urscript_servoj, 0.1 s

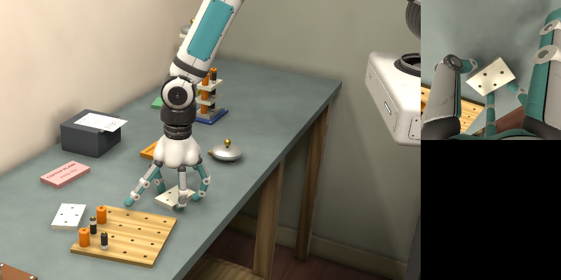R joints -3 54 103 0 23 -143, 564 26 15, 0 0 -100, -82 57 0, 70, tips 0 -43 147, 113 -37 129, 26 35 146, -25 35 146, -112 -36 130. Torso joints 778. Camera 437 1116 673, 5 -90 -43, -100 -8 5
servoj([-0.0495, 0.9376, 1.7965, -0.0002, 0.4064, -2.4879])
rq_move(142)
set_thumb([0.000, -0.043, 0.147])
set_index([0.113, -0.037, 0.129])
set_middle([0.026, 0.035, 0.146])
set_ring([-0.025, 0.035, 0.146])
set_little([-0.112, -0.036, 0.130])
set_torso([0.778])

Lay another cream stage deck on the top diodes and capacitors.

servoj([-0.0491, 0.9385, 1.7978, -0.0033, 0.4039, -2.4853])
rq_move(153)
set_thumb([0.000, -0.039, 0.147])
set_middle([0.023, 0.031, 0.146])
set_ring([-0.023, 0.032, 0.146])
set_little([-0.113, -0.036, 0.129])
